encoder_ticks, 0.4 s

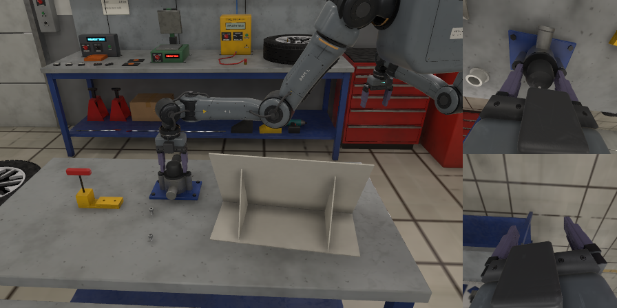R joints 15 -3 -8 91 -3 -100 11, 527 -170 1021, 9 1 -100, 0 -100 -1, 94. L joints 12 23 58 66 45 -92 60, 237 725 958, 0 0 -100, 24 97 0, 67. Torso joints 638. Base. Camera -823 692 1554, 87 -14 -47, -17 -99 -2
2214,2019,1958,3082,2019,906,2170,94,2187,2306,2711,2797,2559,1005,2733,67,638,0,0,2048

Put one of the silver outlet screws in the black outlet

2214,2019,1958,3083,2019,906,2170,94,2139,2329,2704,2867,2526,920,2659,67,638,0,0,2048
